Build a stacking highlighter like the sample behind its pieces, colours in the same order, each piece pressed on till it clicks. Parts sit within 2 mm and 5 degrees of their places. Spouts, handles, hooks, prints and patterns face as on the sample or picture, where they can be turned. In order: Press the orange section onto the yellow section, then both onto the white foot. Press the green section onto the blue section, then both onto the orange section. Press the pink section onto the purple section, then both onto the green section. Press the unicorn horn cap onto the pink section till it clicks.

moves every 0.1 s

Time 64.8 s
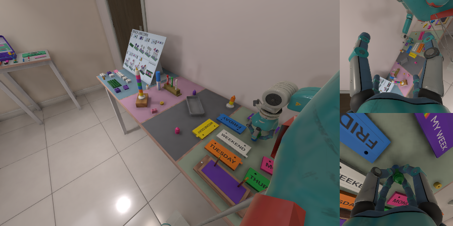C542 R592604333516599504564492424016t500488622i516500623m500517622r487500621e615526272 L434473284592527528526512404126t500573623i573500623m500427623r427500623e391502212 E458542

R501481501501498500500
R499471508502493499500t500516491i472500483m500473484r521500487
R498466515502489498500t500515491i473500484m500474485r520500488
R498466524502486498500
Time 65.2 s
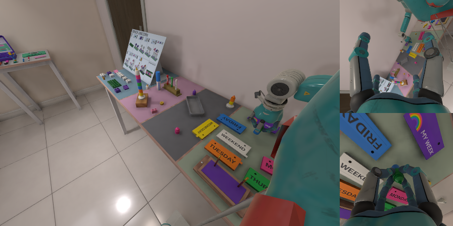C542 R591594337517598508571493430017t500488622i516500624m500518623r487500621e619521274 L434473284592527528526512404126t500573623i573500623m500427623r427500623e391502212 E458542

R498470530502484498500e506488523
R498476533501483499500
R499480534500482499500
R500484535500482499500
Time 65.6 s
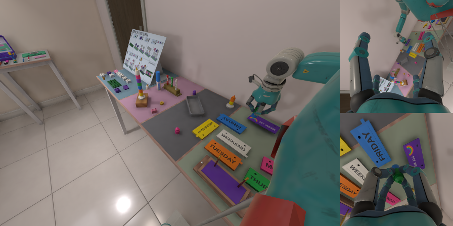C542 R591583351517598514587492451017t500487622i516500624m500518623r487500621e621515285 L434473284592527528526512404126t500573623i573500623m500427623r427500623e391502212 E458542

R500487536500483500500
R501490537499483501500
R502492539498483501500
R502495539499485501500
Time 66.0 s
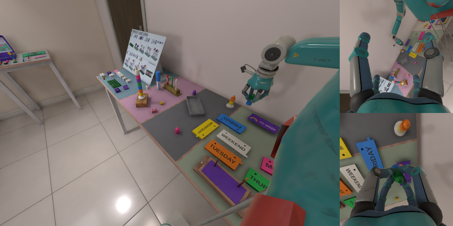C542 R591579368512598516596492475017t500487622i516500624m500518623r487500621e620510298 L434473284592527528526512404126t500573623i573500623m500427623r427500623e391502212 E458542

R502497538499487501500
R502499533499490501500e485501523
R502501527500493501500
R502503519
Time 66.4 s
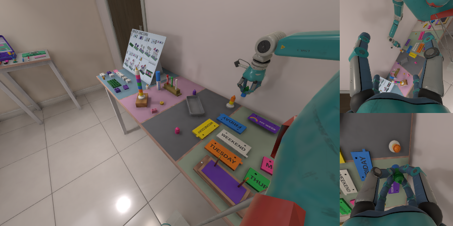C542 R591579382508598516599493491017t500487622i516500624m500518623r487500621e614510309 L434473284592527528526512404126t500573623i573500623m500427623r427500623e391502212 E458542

R502503512
R501502505
R500500502
hold
